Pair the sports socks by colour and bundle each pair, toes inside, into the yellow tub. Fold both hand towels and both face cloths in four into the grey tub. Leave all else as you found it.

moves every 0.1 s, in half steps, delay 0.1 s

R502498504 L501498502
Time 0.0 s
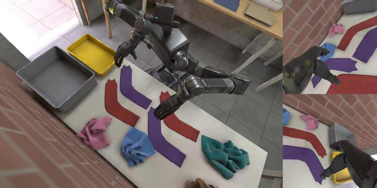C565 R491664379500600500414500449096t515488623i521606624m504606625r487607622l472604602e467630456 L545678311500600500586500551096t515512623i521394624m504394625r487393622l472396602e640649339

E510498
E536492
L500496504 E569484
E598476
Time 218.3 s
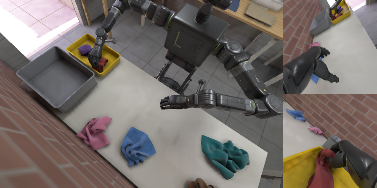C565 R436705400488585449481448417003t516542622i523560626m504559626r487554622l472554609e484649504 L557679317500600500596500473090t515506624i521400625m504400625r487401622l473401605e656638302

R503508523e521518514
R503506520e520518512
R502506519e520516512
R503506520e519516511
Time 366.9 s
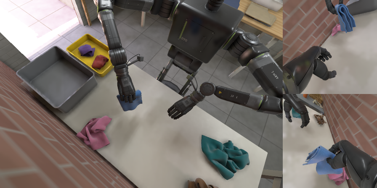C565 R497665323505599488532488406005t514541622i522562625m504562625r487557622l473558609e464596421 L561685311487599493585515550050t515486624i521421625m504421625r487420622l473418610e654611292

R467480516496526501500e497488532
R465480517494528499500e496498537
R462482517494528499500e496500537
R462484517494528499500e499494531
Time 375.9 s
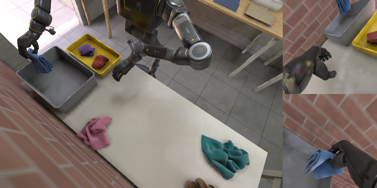C565 R357662377478593471445464425005t512542622i522561625m505563625r487558622l473558609e381604487 L480685369487599493585515550050t515486624i521421625m504421625r487420622l473418610e572611349

R466540461497500502500
R469556461497500502500
R470564460i498482493e511542446
R474570464e513546446
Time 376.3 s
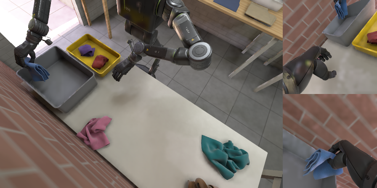C565 R350673369478593470445463425005t512542622i522561625m505563625r487558622l473558609e382610477 L480685369487599493585515550050t515486624i521421625m504421625r487420622l473418610e573611349

R476570470497500502500e514552450
R484566480
R490558487
R498546497
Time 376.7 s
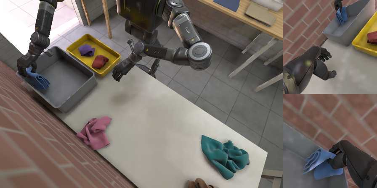C565 R345687362477592469446461426005t511542622i520561625m504563625r487558622l473558609e385620467 L480685368487599493585515550050t515486624i521421625m504421625r487420622l473418610e573612349

R504538505500502500500
R507530509502502499500
R511530514503500498500
R512526516503500498500
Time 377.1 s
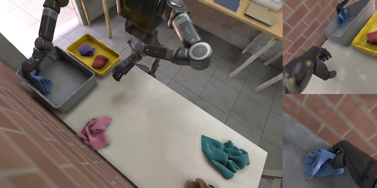C565 R346695363477593470445462426005t511542622i520561625m504563625r487558622l473558609e387627465 L480685369487599493585515550050t515486624i521421625m504421625r487420622l473418610e573611349

R514526517503500498500
R513526520505500496500
R513528520505500496500
R516526520506500495500
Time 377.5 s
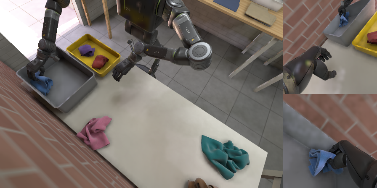C565 R348701367480594473444466424005t511542622i520561625m504563625r487558622l473558609e387629467 L480685368487599493585515550050t515486624i521421625m504421625r487420622l473418610e573611349

R516526520506500495500
R515520519506500495500e498496501
R516520520506500495500e498496501
R515514519505502496500e498496504
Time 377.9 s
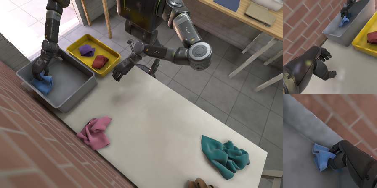C565 R351707371483596477443471423005t511542622i520561625m504562625r487558622l473558609e386630469 L480685369487599493585515550050t515486624i521421625m504421625r487420622l473418610e573611349

R515516519505502496500
R514514517505500496500
R512512518505500496500
R512508516505500496500
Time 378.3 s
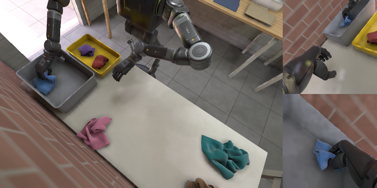C565 R354711374485597480442475422005t511542622i520560625m504562625r487558622l473558609e386630470 L480685369487599493585515550050t515486624i521421625m504421625r487420622l473418610e573611349

R512508516505500496500
R512506516505500496500
R512506516505500496500
hold
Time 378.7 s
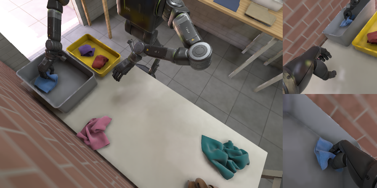C565 R357712377488598483442479421005t512541622i520560625m504562625r487558622l473558609e385629471 L480685369487599493585515550050t515486624i521421625m504421625r487420622l473418610e573611349

R504502505
hold
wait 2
R502500506
R505500509502500499500t506519491i501487495m500492497r501499500l500501500
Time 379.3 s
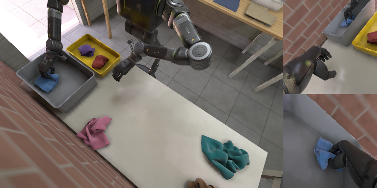C565 R357712378488598484442480421005t512541622i520560625m504562625r487558622l473558609e385629472 L480685368487599493585515550050t515486624i521421625m504421625r487420622l473418610e573611349

R507500509503500498500t504502499i501497498m500498499r500504500l500506500
R507502509t503491502i501501500m499500500r500505500l500507500
R507500509503500498500t503486502i500506500m500505500r500509499l500508500
R506498508503500498500t503489502i500503501m500502500r500504499l500504500
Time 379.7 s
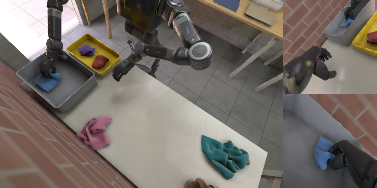C565 R358713380489598485442482421013t513535623i521562625m504563625r487562622l473564609e384628473 L480685369487599493585515550050t515486624i521421625m504421625r487420622l473418610e573611349

R506498508503500498500t502488501i500508501m500507500r500506500l500507500
R506498508t500495500m500504500r500502500l500503500
R506498508503500498500t500495500i500509500m500508500r500505500l500506500
R505498506t499500500i500505500m500504501r500503500l500503500
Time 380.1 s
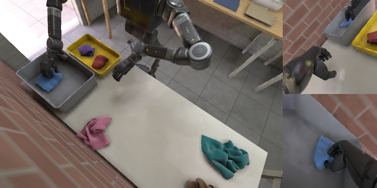C565 R359713381491599487441484421032t515523624i521570626m504570625r487568621l473570609e384627474 L480685369487599493585515550050t515486624i521421625m504421625r487420622l473418610e573611349

R505498506503500498500t500497500i500507499m500507500r500505500l500505500
R505498506t500497500i500505499r500504500
R504496505502500499500t500495500i500507499m500507500r500505500l500505500
R504496505503500498500t500496500m500505500r500504500l500504500
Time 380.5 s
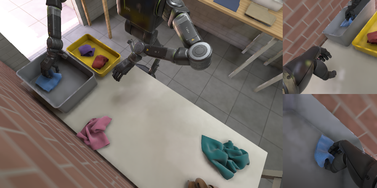C565 R360713383492599489441486420042t515521624i521578625m504577625r487574621l473576609e384625474 L480685369487599493585515550050t515486624i521421625m504421625r487420622l473418610e573611349

R504496505t500495500i500505500m500506500r500504500l500504500
R504496505502500499500t500496500i500504500m500505500r500504500l500504500
R504498505502500499500t500496500i500500501m500505500r500504500l500504500
R502496503503500498500t500496500i500500501m500504500r500504500l500504500
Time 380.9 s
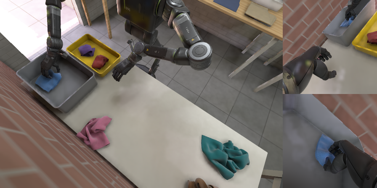C565 R361712383493599491441488420053t515515624i521584625m504583625r487579621l473581609e384624474 L480685369487599493585515550050t515486624i521421625m504421625r487420622l473418610e573611349

R502496503t500496500m500504500r500504500l500504500
R502494503502500499500t500496500i500501500m500504500r500504500l500503500
R502496503503500498500t500496500i500502500m500504500r500504500l500503500
R502494503t500496500i500503500l500503500
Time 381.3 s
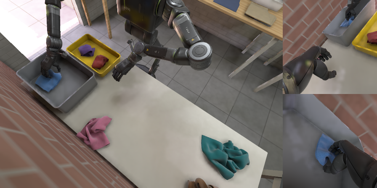C565 R361712384495600492441491420060t515511624i521584625m504588625r487584621l473586609e384623474 L480685368487599493585515550050t515486624i521421625m504421625r487420622l473418610e573611349

R501492502502500499500r500502500e501484492
R501486502504500499500t500497500i500502500r500502500l500502500e501482494
R502478499m500499501
R504474502503500498500t500498500i500502500r500502500
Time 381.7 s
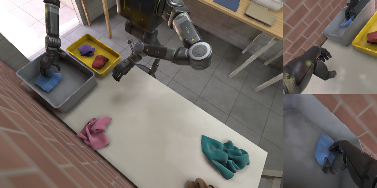C565 R361710384496600495441493420067t515507624i521587625m504590625r487587621l473589609e384621472 L480685369487599493585515550050t515486624i521421625m504421625r487420622l473418610e573611349

R501466502i500501500m500499500l500502499
R501462502
R502460503
R507458505
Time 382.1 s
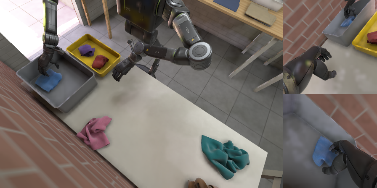C565 R361703384497600496441494420068t515506624i521588625m504588625r487588621l473587610e383617474 L480685369487599493585515550050t515486624i521421625m504421625r487420622l473418610e573611349

R508452507498500501500
R512446508
R513440510497500502500
R517436512495500504500
